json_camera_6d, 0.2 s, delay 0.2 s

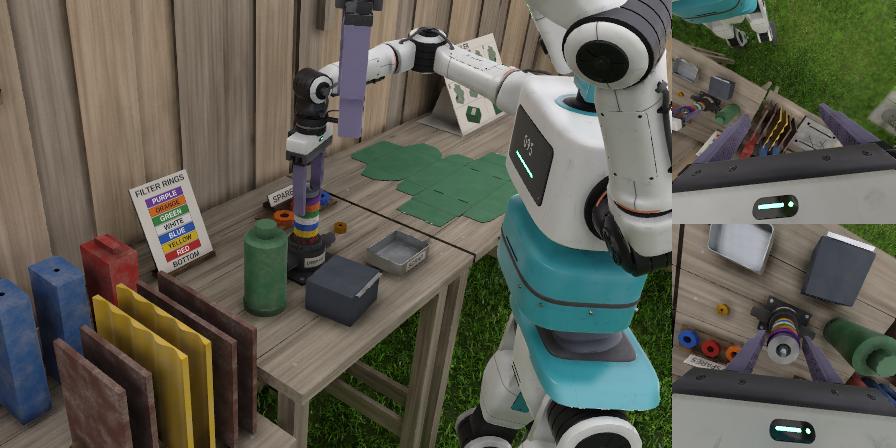R -62 -48 1416, -6 87 50, -40 43 -81, 69. L 15 -138 751, -6 87 49, 0 49 -87, 128. Base. Camera 822, 6 -87 -49
{"right": {"position": [-0.062, -0.048, 1.416], "rotation": [0.915, 0.247, -0.321, -0.400, 0.434, -0.807], "gripper": 0.069}, "left": {"position": [0.015, -0.138, 0.751], "rotation": [0.998, 0.056, 0.030, -0.001, 0.493, -0.870], "gripper": 0.128}, "base": [0.000, 0.000, 0.000]}

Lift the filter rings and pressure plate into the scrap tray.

{"right": {"position": [-0.065, 0.005, 1.446], "rotation": [0.915, 0.249, -0.318, -0.399, 0.432, -0.809], "gripper": 0.069}, "left": {"position": [0.015, -0.138, 0.751], "rotation": [0.998, 0.056, 0.030, -0.002, 0.493, -0.870], "gripper": 0.128}, "base": [0.000, 0.000, 0.000]}
